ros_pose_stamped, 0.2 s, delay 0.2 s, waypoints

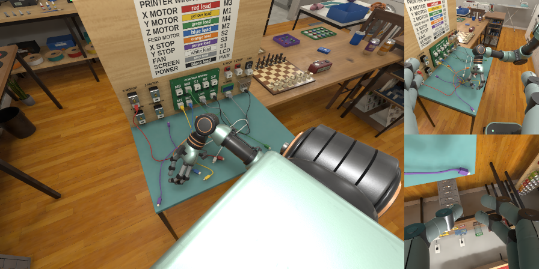R 388 -164 145, 3 68 -73, -94 26 20, 19, tips 0 -20 146, 12 20 147, -12 12 147. L 433 133 553, 0 -96 -29, -100 0 1, 126, tips 0 75 145, 12 -74 147, -12 -74 147. Base. Camera 111 -46 747, 45 -43 -78, -68 -73 1
right_pose: {position: {x: 0.3876, y: -0.1645, z: 0.1447}, orientation: {x: -0.535, y: 0.761, z: 0.289, w: 0.224}}
right_gripper: {position: 0.0190}
right_thumb: {thumb_x: 0.0000, thumb_y: -0.0203, thumb_z: 0.1455}
right_index: {index_x: 0.0115, index_y: 0.0199, index_z: 0.1472}
right_middle: {middle_x: -0.0115, middle_y: 0.0116, middle_z: 0.1469}
left_pose: {position: {x: 0.4334, y: 0.1327, z: 0.5525}, orientation: {x: 0.568, y: -0.566, z: 0.421, w: 0.424}}
left_gripper: {position: 0.1261}
left_thumb: {thumb_x: 0.0000, thumb_y: 0.0751, thumb_z: 0.1455}
left_index: {index_x: 0.0115, index_y: -0.0741, index_z: 0.1465}
left_middle: {middle_x: -0.0115, middle_y: -0.0741, middle_z: 0.1465}
base: {forward: 0.0000, left: 0.0000, turn_left: 0.000}

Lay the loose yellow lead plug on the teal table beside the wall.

right_pose: {position: {x: 0.3835, y: -0.1689, z: 0.1447}, orientation: {x: -0.535, y: 0.761, z: 0.290, w: 0.225}}
right_gripper: {position: 0.0181}
right_thumb: {thumb_x: 0.0000, thumb_y: -0.0206, thumb_z: 0.1456}
right_index: {index_x: 0.0115, index_y: 0.0200, index_z: 0.1471}
right_middle: {middle_x: -0.0115, middle_y: 0.0110, middle_z: 0.1469}
left_pose: {position: {x: 0.4279, y: 0.1269, z: 0.5545}, orientation: {x: 0.569, y: -0.567, z: 0.420, w: 0.422}}
base: {forward: -0.0289, left: -0.0780, turn_left: 0.122}
